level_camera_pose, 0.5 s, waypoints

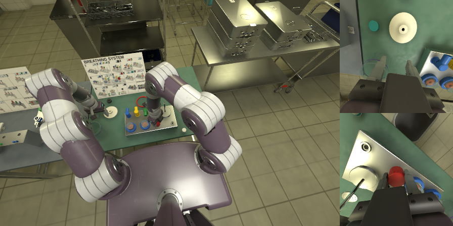R -85 796 351, 0 100 0, -53 0 -85, 43. L -444 764 390, 0 100 1, 98 0 19, 56. Base. Camera 889, 0 88 47, 100 0 0
R479699338500600500447500415043 L389691347500600501598500519056 B500500500

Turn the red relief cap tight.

R479699338500600501443501418054
